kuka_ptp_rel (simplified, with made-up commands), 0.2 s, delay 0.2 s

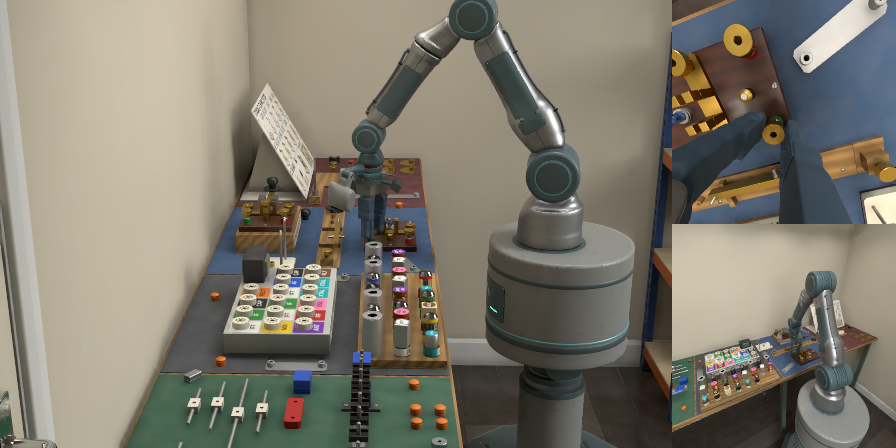R joints 19 23 123 -1 33 25, 445 -144 808, 0 -1 -100, 69 73 0, 23. Torso joints 63. Base. Camera 797 2186 1626, -11 -94 -32, -99 12 -1

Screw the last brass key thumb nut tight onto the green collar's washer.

GRIP(38.5)
